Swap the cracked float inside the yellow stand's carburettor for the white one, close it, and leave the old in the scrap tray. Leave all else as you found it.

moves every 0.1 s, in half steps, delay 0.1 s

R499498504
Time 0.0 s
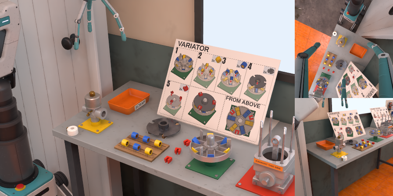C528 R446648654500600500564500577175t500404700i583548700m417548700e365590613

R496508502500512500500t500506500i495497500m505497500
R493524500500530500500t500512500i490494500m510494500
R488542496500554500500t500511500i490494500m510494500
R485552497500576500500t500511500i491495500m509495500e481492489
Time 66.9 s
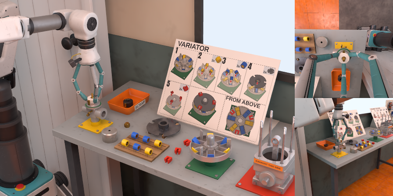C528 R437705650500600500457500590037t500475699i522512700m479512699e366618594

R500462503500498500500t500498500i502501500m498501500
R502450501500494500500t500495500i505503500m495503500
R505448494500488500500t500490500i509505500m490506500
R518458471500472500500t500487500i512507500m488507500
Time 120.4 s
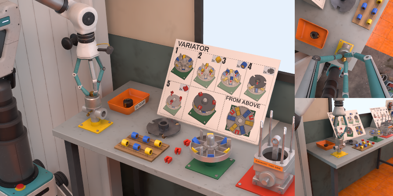C528 R438699650500600501433501426018t500486698i513501698m487514699e363578626

R493440503499484502500t500492500i505508499m493502500
R489424505500468500500t500486501i514512501m488503500
R478420504500452500500t500482501i517513501m485505500
R464422506500444500500t500482501i516511501m484506500e450486466
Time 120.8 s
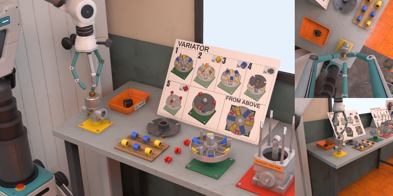C528 R436690650500600500441500420040t500474699i522511698m477516699e358576623

R444432509500448500500t500482500i515510501m484507500
R430440511500458500500t500484500i514509501m485507500
R430452511500474500500t500491500m492504500
R441462509i505503500
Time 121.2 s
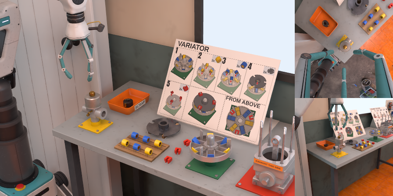C528 R428679651501600500465500406086t500450699i542524700m457525699e347572618

R463476507
hold
hold
R499498504499500502500
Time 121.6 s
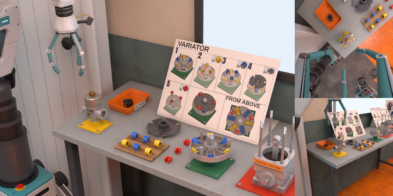C528 R422676652501600500468500405089t500449699i544526699m456526699e343570617

hold
hold
hold
hold
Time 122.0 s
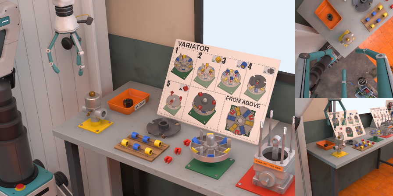C528 R421676652500600500468500405089t500449699i544526699m456526699e343570617

hold
hold
hold
hold
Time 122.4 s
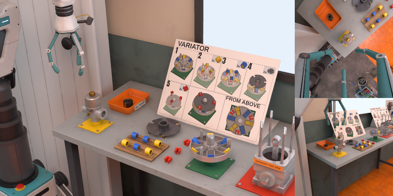C528 R422676652500600500468500405089t500449699i544526699m456526699e343570617

hold
hold
hold
hold
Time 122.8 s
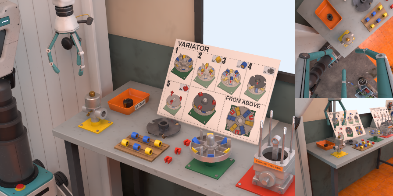C528 R422676652500600500468500405089t500449699i544526699m456526699e343570617

done
